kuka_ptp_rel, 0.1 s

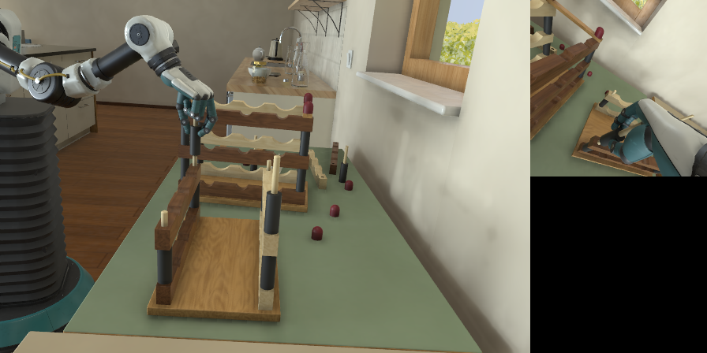R joints 68 41 57 22 -85 0, 594 -616 241, 0 0 -100, 90 -43 0, 16, tips 15 31 124, 24 61 126, 6 63 125, -9 38 59, -21 40 54. Torso joints 248. Base. Camera 486 -1556 455, 27 91 -32, 96 -26 7

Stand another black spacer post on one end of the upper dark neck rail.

PTP_REL {A1 -0.81, A2 0.15, A3 0.58, A4 0.39, A5 0.16, A6 0.33}
GRIP(1.0)
